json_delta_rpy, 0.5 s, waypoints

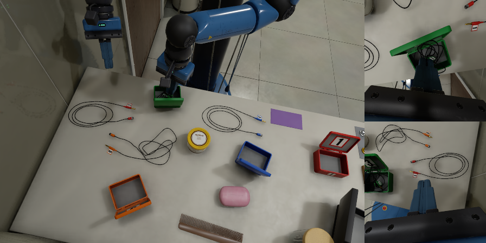R 415 -218 145, 50 26 -83, 51 -86 3, 0. L 383 -32 81, 5 -5 -100, -16 -99 4, 2. Base. Camera 805 103 714, -46 -9 -89, -34 94 8

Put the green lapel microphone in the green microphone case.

{"right": {"position": {"x": 0.3, "y": -0.4, "z": -0.2}, "grip": 0.05}, "left": {"position": {"x": -20.3, "y": -25.9, "z": -13.0}, "rotation": {"roll": -0.2, "pitch": 0.3, "yaw": 10.3}, "grip": 0.03}, "base": {"forward": -0.1, "left": 0.1, "turn_left": 0.0}}
